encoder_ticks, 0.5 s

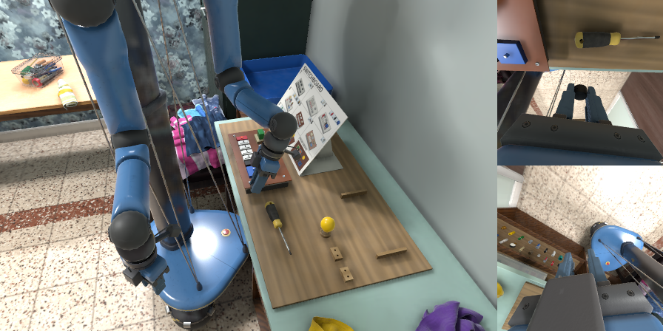R joints 43 -9 110 0 -101 48, 300 -420 930, 0 0 -100, -100 1 0, 29. L joints -29 0 99 21 -101 -110, 349 -21 937, -20 -29 -93, 63 -77 10, 23. Torso joints 829. Base. Camera 687 -611 1681, -38 61 -69, 85 52 0
2537,1949,3298,2048,897,2591,29,1723,2052,3175,2288,898,800,23,829,0,0,2048

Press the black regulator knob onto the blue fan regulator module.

2537,1949,3298,2048,897,2591,29,1687,2055,3143,2297,924,848,0,829,0,0,2048
